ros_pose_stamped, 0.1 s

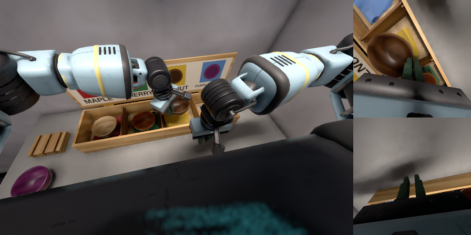R 301 -146 150, -1 0 -100, 0 100 0, 15. L 461 -50 137, 6 -15 -99, -70 70 -15, 5. Base. Head -12 55. Camera 147 -14 549, 56 -11 -82, -20 -98 0
right_pose: {position: {x: 0.3015, y: -0.1459, z: 0.1500}, orientation: {x: -0.001, y: -1.000, z: 0.001, w: 0.003}}
right_gripper: {position: 0.0146}
left_pose: {position: {x: 0.4605, y: -0.0500, z: 0.1369}, orientation: {x: 0.379, y: -0.922, z: 0.084, w: 0.001}}
left_gripper: {position: 0.0046}
base: {forward: 0.0000, left: 0.0000, turn_left: 0.000}
head: {pan: -0.201, tilt: 0.967}

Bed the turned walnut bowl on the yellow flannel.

right_pose: {position: {x: 0.3015, y: -0.1458, z: 0.1497}, orientation: {x: -0.001, y: -1.000, z: 0.001, w: 0.003}}
left_pose: {position: {x: 0.4615, y: -0.0502, z: 0.1329}, orientation: {x: 0.379, y: -0.922, z: 0.084, w: 0.001}}
left_gripper: {position: 0.0001}
